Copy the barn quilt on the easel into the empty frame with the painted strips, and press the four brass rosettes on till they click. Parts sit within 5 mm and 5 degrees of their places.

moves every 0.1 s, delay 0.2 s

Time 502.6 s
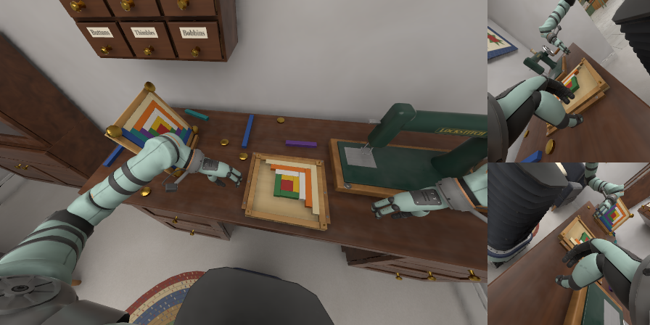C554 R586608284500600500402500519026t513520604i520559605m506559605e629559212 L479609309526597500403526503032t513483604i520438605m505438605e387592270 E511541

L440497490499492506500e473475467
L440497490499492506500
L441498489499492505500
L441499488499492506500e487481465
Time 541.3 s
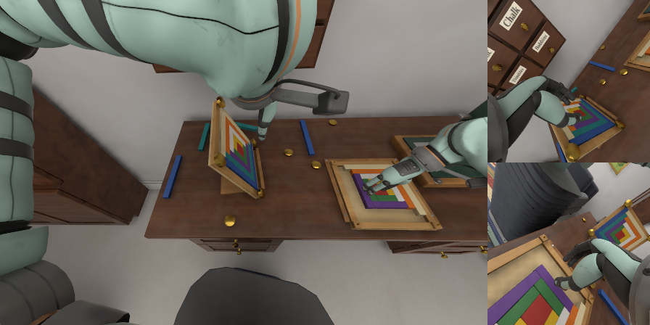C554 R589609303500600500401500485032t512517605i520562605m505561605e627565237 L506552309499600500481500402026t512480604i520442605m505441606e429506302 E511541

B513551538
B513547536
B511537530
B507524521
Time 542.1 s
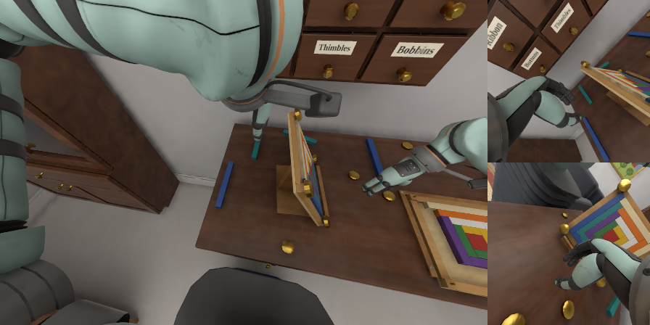C554 R588607301501600500401501484032t512517605i520562605m505561605e628563233 L504552306501600500481500402026t512480604i520442605m505441606e428504298 E511541

R496499500
hold
hold
hold
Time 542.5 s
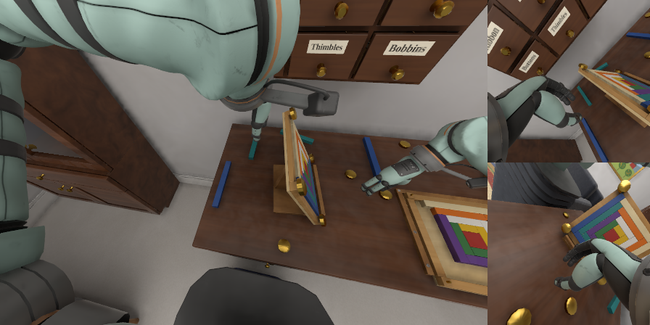C554 R587608301500600500401500484032t512517605i520562605m505561605e625563234 L503552307500600500481499402026t512480604i520442605m505441606e424505299 E511541

hold
hold
R498500498 L498501499 E497500
E480500
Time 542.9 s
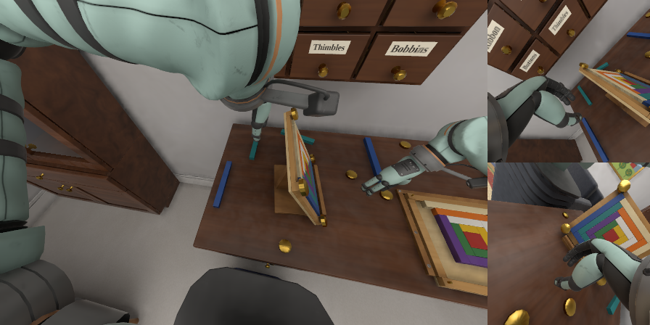C554 R587608301500600500401500484032t512517605i520562605m505561605e626563234 L503552307500600500481500402026t512480604i520442605m505441606e425505299 E511541

L498500498 E451500
E418500
E390500
E375500
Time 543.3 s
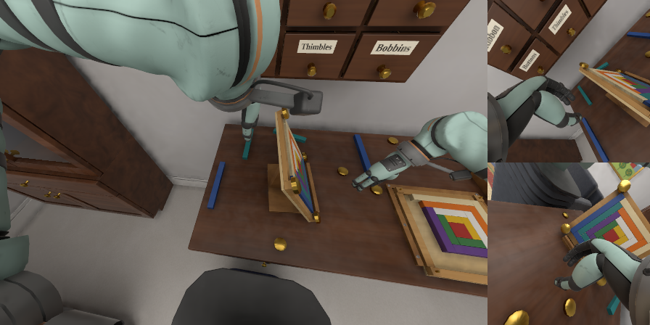C554 R581608308500600500403500477032t512517605i520562605m505561605e625563244 L497552307500600500488500401026t512480604i520442605m505441606e420505293 E507541

E377500
E394500
E424500
hold
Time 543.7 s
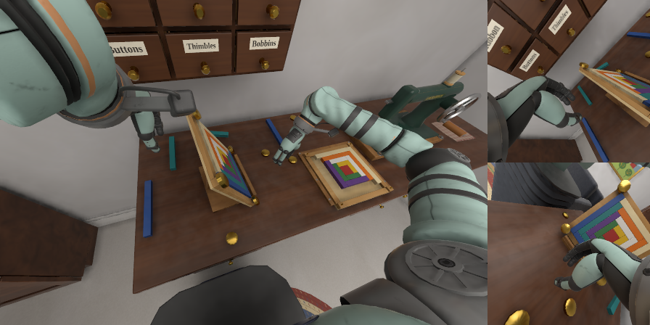C553 R527609339500600500430500429032t512517605i520562605m505561605e598564308 L456553294500600500542500409026t512480604i520442605m505441606e398506241 E474541

hold
hold
hold
hold
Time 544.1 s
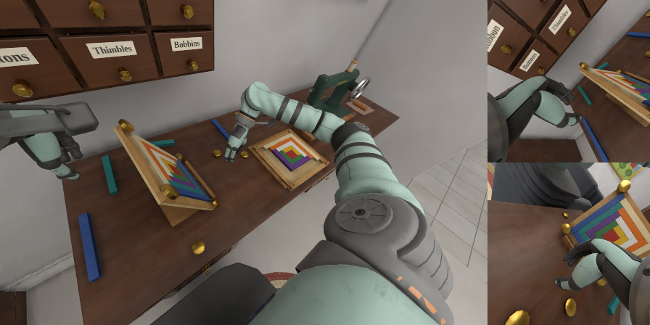C551 R506609343500600500444500417032t512517605i520562605m505561605e581564326 L444553285500600500559500419026t512480604i520442605m505441606e397506222 E463541

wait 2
R500499499500504500500
R497498500500509499500
R492499502500517498500
R485501505500524498500
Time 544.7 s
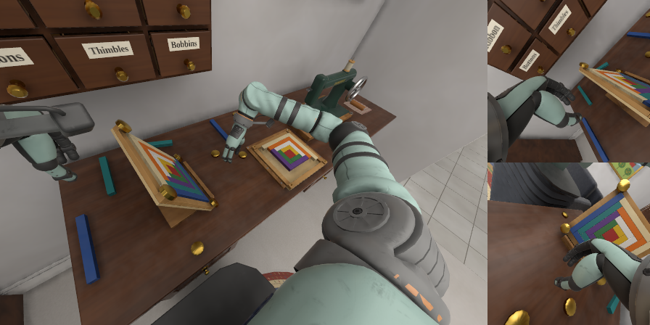C551 R505609343500600500443500418032t512517605i520562605m505561605e581564326 L444553285500600500560500420026t512480604i520442605m505441606e397506221 E463541

R479504509500528497500
R474506511500530497500
R471507513500531498500
R471507515499531498500
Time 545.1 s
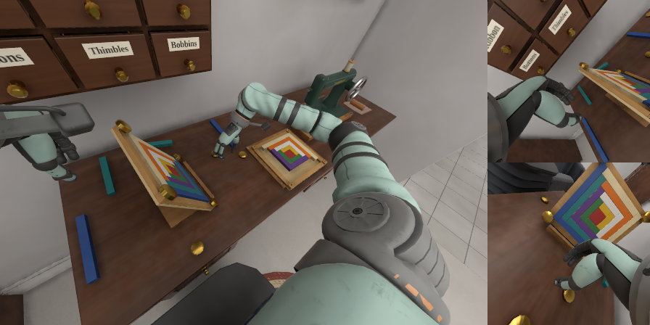C551 R498610346505600499419503441032t512517605i520562605m505561605e580565326 L444553285500600500560500420026t512480604i520442605m505441606e397506221 E463541

R471507516499530498500
R470506516499529498500
R470505516499528499500
R470504516499528499500
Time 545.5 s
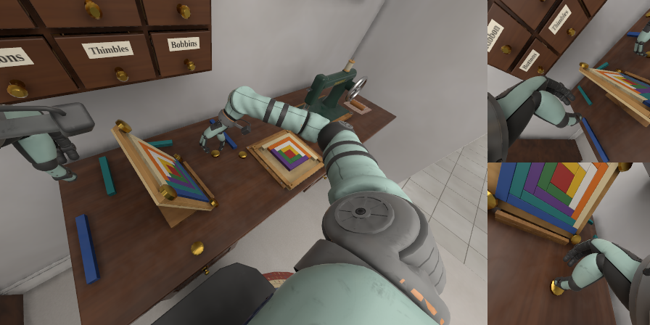C551 R486613353507600494402506484032t512517605i520562605m505561605e573567328 L444553285500600500560500420026t512480604i520442605m505441606e397506221 E463541

R471503516499527499500
R471503514499527499500
R471502512499526499500
R470500511499526500500
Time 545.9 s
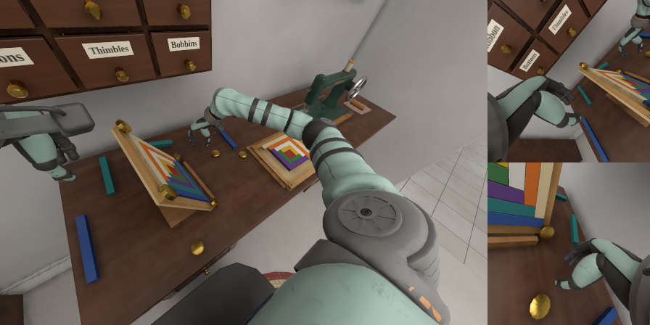C551 R472615361506599488404509526032t512517605i520562605m505561605e562568331 L444553285500600500560500420026t512480604i520442605m505441606e398506221 E463541

R470499508499526500500
R470497505498526500500
R470496502498525500500
R471495499499525500500
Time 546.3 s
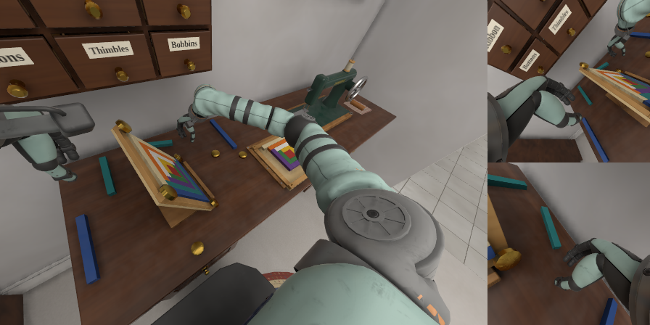C551 R459615366501599483421511561032t512517605i520562605m505561605e549567332 L444553284500600500560500420026t512480604i520442605m505441606e398506221 E463541

R471495495499525501500
R472498492499524501500
R477503492499519500500
R483507492499514500500
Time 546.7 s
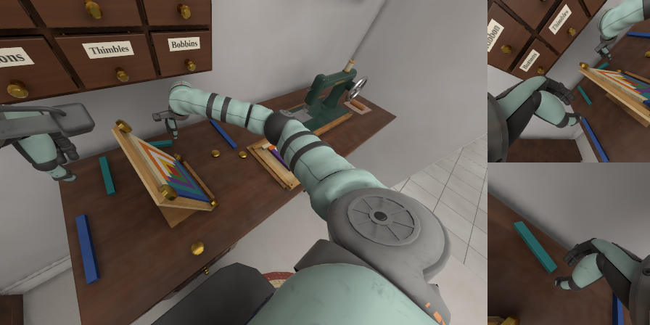C551 R445614367493598480450513586032t512517605i520562605m505561605e534566331 L444553284500600500560500420026t512480604i520442605m505441606e398506221 E463541

R491509494500508501500
R498510495
hold
hold
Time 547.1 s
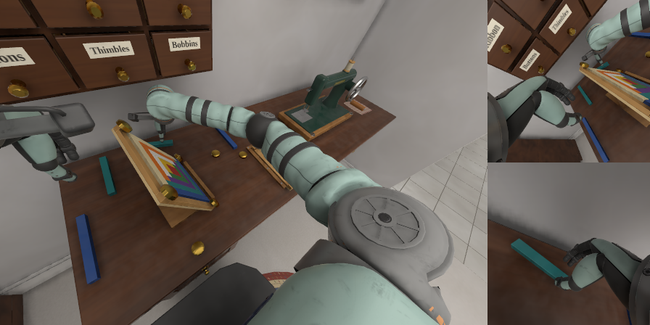C551 R437617365488597481470515594032t512517605i520562605m505561605e524566328 L444553284500600500560500420026t512480604i520442605m505441606e398506221 E463541

R502500498
hold
hold
R502503496
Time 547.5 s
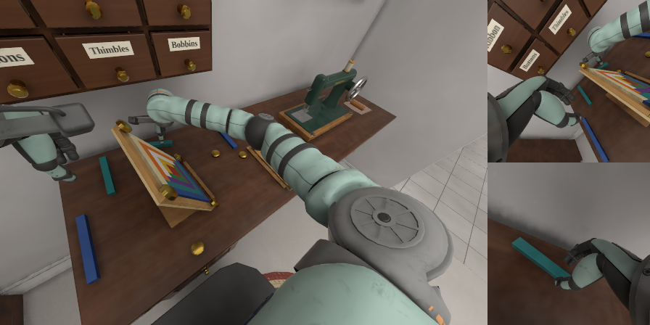C551 R436618365488597481470514594032t512517605i520562605m505561605e523567327 L444553284500600500560500420026t512480604i520442605m505441606e398506221 E463541

R503507495500499500500
R503510495
R502510496
R502508497
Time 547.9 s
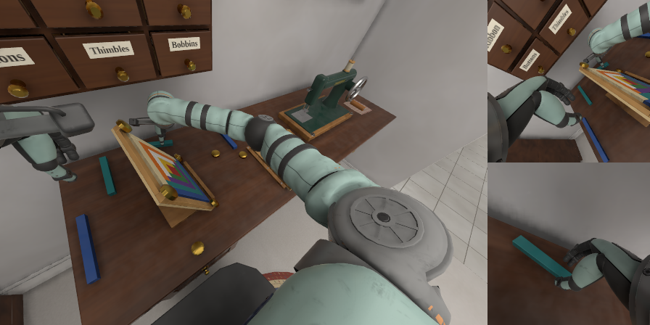C551 R436620365488597481470514594032t512517605i520562605m505561605e523568327 L444553284500600500560500420026t512480604i520442605m505441606e398506221 E463541

R502505497
R502502497
hold
Rt500504500i500498500m500498500
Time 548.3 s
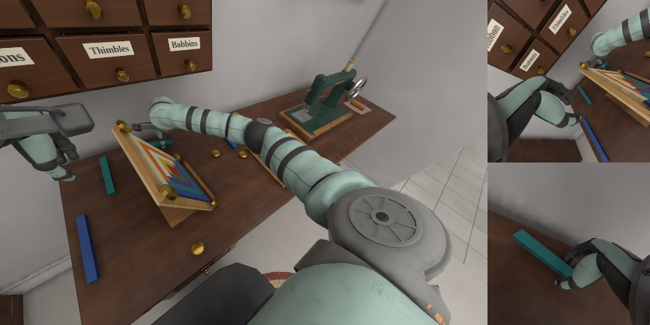C551 R436624364488597481469514594032t512517605i520562605m505561605e523570326 L444553284500600500560500420026t512480604i520442605m505441606e398506221 E463541

Rt500506500i500493500m500492500
Ri500489500m500490500
Rt500505500i500493500m500496500
Rt500505500i500496500m500496500
R502499497t500501500i500501500m500499500
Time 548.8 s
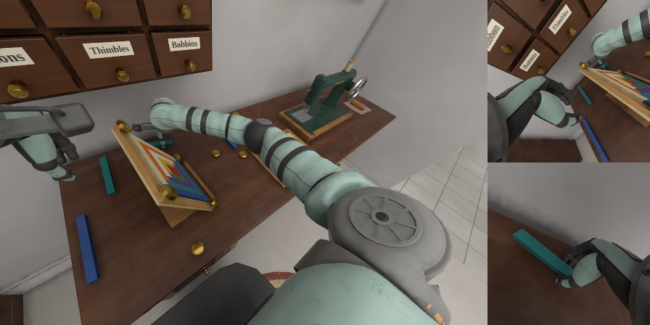C551 R436624364488597481469514594022t512521605i520556605m505555605e523570326 L444553284500600500560500420026t512480604i520442605m505441606e398506221 E463541

Rt501506498i500497499m500497499
Rt501512496i499494498m500494498
Rt502516495i499492498m499493497
Rt501514496m499493497
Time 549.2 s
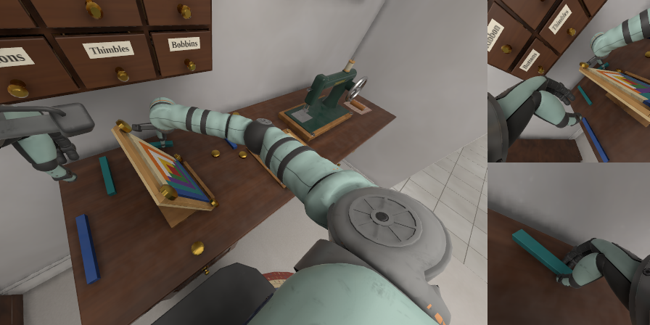C551 R436624364488597481469514594018t512523605i520554605m505553605e523570326 L444553284500600500560500420026t512480604i520442605m505441606e398506221 E463541

Rt501514496i499492498m499492497
hold
hold
Re485505491
R502499497e484515487
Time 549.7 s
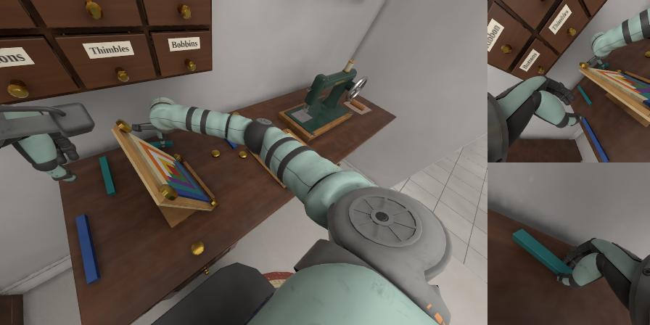C551 R436624364488597481469514594015t513525604i520552605m505552605e523570326 L444553284500600500560500420026t512480604i520442605m505441606e398506221 E463541

Re482522483
Re480522481
Re479519480
R501500496501500500500e478516480
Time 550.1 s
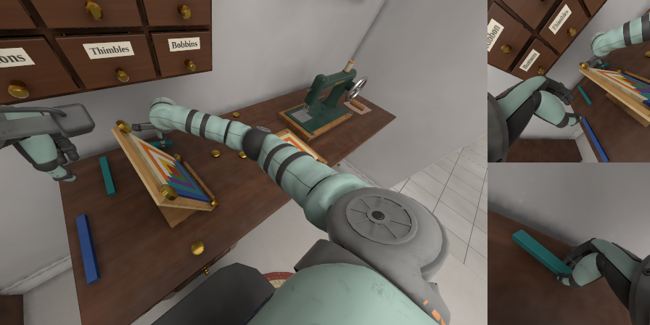C551 R436624365488597481469514594015t512525604i520552605m505552605e522576323 L444553284500600500560500420026t512480604i520442605m505441606e398506221 E463541

Re477512480
Re476508480
Re478502484
hold
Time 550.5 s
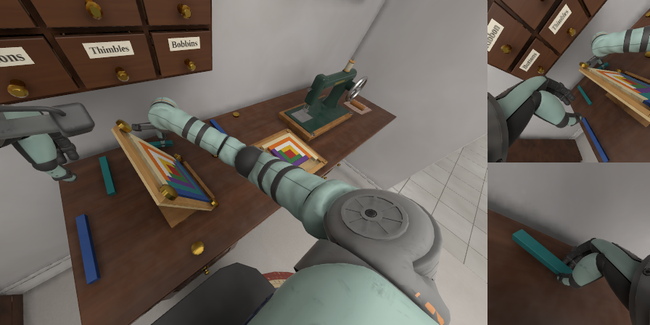C551 R436624364488597481469514594015t512525604i520552605m505552605e518587315 L444553284500600500559500420026t512480604i520442605m505441606e398506221 E463541

hold
hold
R504492499
R509486501500499500500
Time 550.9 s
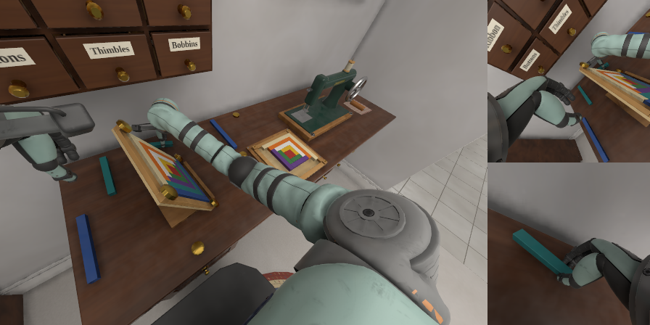C551 R436625364488598482470514594015t512525604i520552605m505552605e515590311 L444553285500600500560500420026t512480604i520442605m505441606e398506221 E463541

R523484507500497500500
R539484515500496501500
R550490519501494501500
R556496519502492501500
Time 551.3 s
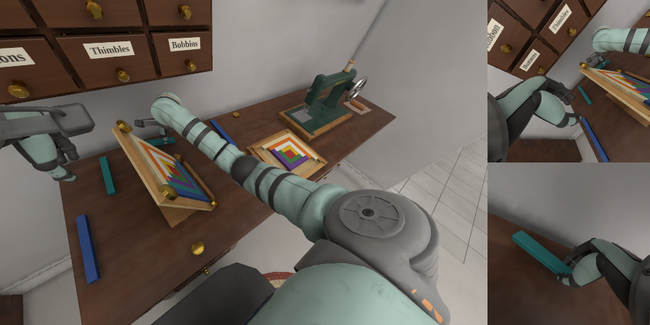C551 R441620367488598482468514594015t512525604i520552605m505552605e518591312 L444553285500600500560500420026t512480604i520442605m505441606e398506221 E463541

R559500517502491501500
R560500515503490502500
R561499511503490502500
R561498507502490502500
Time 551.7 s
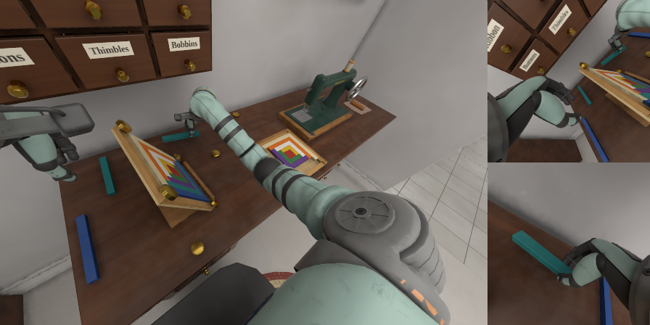C551 R464617376488598483457510590015t512525604i520552605m505552605e537596316 L444553284500600500559500420026t512480604i520442605m505441606e398506221 E463541

R561496504502490502500
R561494500502491502500
R561493496502492501500
R561492493501493501500
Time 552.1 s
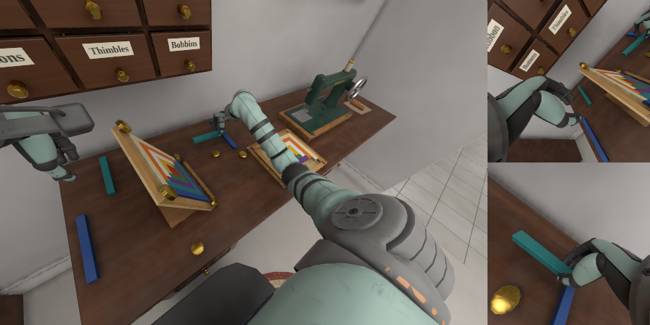C551 R491616380487598486443504582015t512525604i520552605m505552605e559598315 L444553285500600500559500420026t512480604i520442605m505441606e398506221 E463541

R561492490500494501500e531497490
R561492487499495501500e528496489
R560493485499497500500e528494488
R560495483498498499500e527493487
